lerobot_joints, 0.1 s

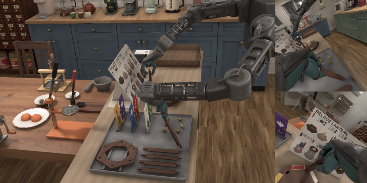R joints 76 34 -96 94 39 -69 83, 609 -124 171, 0 -1 -100, 99 -17 0, 22, tips 15 27 124, 24 64 126, 6 64 125, -10 42 58. L joints 53 57 -58 73 109 -90 -84, 495 369 178, -18 2 -98, 10 99 0, 1, tips 15 -35 125, 16 -57 126, 7 -44 67, -10 -41 60. Torso joints 513. Base. Camera 435 1578 988, 13 -87 -48, -99 -11 -7
{"right_j1.pos": 75.7, "right_j2.pos": 34.1, "right_j3.pos": -96.0, "right_j4.pos": 93.6, "right_j5.pos": 39.3, "right_j6.pos": -68.9, "right_j7.pos": 82.7, "right_grip.pos": 23, "right_thumb_x.pos": 14.8, "right_thumb_y.pos": 27.3, "right_thumb_z.pos": 124.4, "right_index_x.pos": 23.8, "right_index_y.pos": 63.9, "right_index_z.pos": 125.6, "right_middle_x.pos": 6.0, "right_middle_y.pos": 64.0, "right_middle_z.pos": 125.0, "right_ring_x.pos": -9.8, "right_ring_y.pos": 42.1, "right_ring_z.pos": 58.0, "left_j1.pos": 52.5, "left_j2.pos": 56.9, "left_j3.pos": -58.3, "left_j4.pos": 72.6, "left_j5.pos": 109.3, "left_j6.pos": -89.8, "left_j7.pos": -83.6, "left_grip.pos": 1, "left_thumb_x.pos": 15.2, "left_thumb_y.pos": -34.7, "left_thumb_z.pos": 124.8, "left_index_x.pos": 15.8, "left_index_y.pos": -57.0, "left_index_z.pos": 126.4, "left_middle_x.pos": 6.6, "left_middle_y.pos": -44.4, "left_middle_z.pos": 67.2, "left_ring_x.pos": -10.5, "left_ring_y.pos": -41.1, "left_ring_z.pos": 59.5, "t1.pos": 512.9, "forward.pos": 0.0, "left.pos": 0.0, "turn_left.pos": 0.0}

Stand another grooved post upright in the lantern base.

{"right_j1.pos": 75.8, "right_j2.pos": 34.1, "right_j3.pos": -95.9, "right_j4.pos": 93.6, "right_j5.pos": 39.4, "right_j6.pos": -69.0, "right_j7.pos": 82.7, "right_grip.pos": 28, "right_thumb_x.pos": 14.8, "right_thumb_y.pos": 25.8, "right_thumb_z.pos": 124.4, "right_index_x.pos": 23.2, "right_index_y.pos": 68.3, "right_index_z.pos": 125.6, "right_middle_x.pos": 5.9, "right_middle_y.pos": 68.0, "right_middle_z.pos": 125.0, "right_ring_x.pos": -9.8, "right_ring_y.pos": 40.1, "right_ring_z.pos": 64.5, "left_j1.pos": 52.4, "left_j2.pos": 61.2, "left_j3.pos": -56.9, "left_j4.pos": 78.6, "left_j5.pos": 112.2, "left_j6.pos": -93.5, "left_j7.pos": -78.5, "left_grip.pos": 1, "left_thumb_x.pos": 15.9, "left_thumb_y.pos": -42.0, "left_thumb_z.pos": 122.8, "left_index_x.pos": 16.9, "left_index_y.pos": -49.7, "left_index_z.pos": 123.9, "left_middle_x.pos": 6.6, "left_middle_y.pos": -44.4, "left_middle_z.pos": 67.1, "left_ring_x.pos": -10.5, "left_ring_y.pos": -41.1, "left_ring_z.pos": 59.4, "t1.pos": 513.0, "forward.pos": 0.0, "left.pos": -0.2, "turn_left.pos": 0.0}
